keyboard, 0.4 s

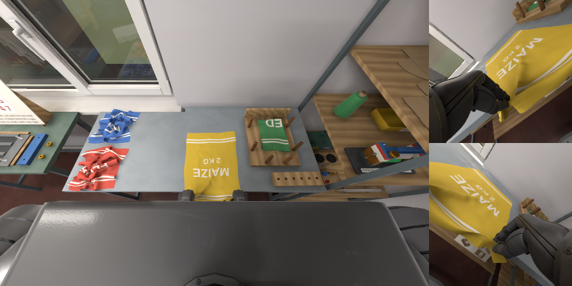R 100 734 96, 0 98 18, 0 -18 98, 0, tips 12 29 105, 19 41 105, 4 41 106, -9 36 47, -18 35 43. L -110 734 96, 0 99 17, -1 17 -99, 0, tips 13 -30 105, 21 -39 104, 7 -41 105, -9 -36 47, -18 -35 43. Base. Head 0 62. Camera 761, 0 88 47, 100 0 0

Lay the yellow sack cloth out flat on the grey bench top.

R> r1 z39 thumb -2 -36 6 index 3 32 3 middle 1 33 5 ring 0 -1 4 little 0 -1 7 L> z38 thumb -2 38 7 index 4 -34 4 middle 1 -30 5 ring 1 2 7 little 1 2 6
